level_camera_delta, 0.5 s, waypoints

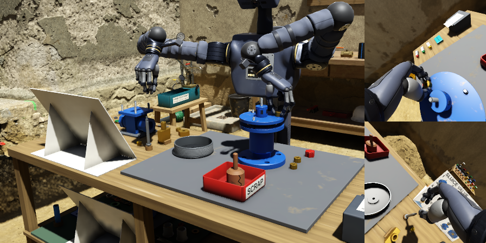R -131 289 1477, 0 100 -1, -40 -1 -92, 22, tips 15 29 124, 24 65 125, 6 65 125, -10 40 66, -22 39 60. L 310 345 1282, 0 100 0, -84 0 54, 16, tips 15 -31 124, 24 -62 125, 6 -62 125, -10 -40 64, -21 -39 58. Camera 536, -1 27 96, 100 5 0

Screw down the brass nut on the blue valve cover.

R500500500500500500501t501499500i500500500m500500500r500500500l500500500 L501500499500585500485t501487496i499506498m500505498r500500494l501499495
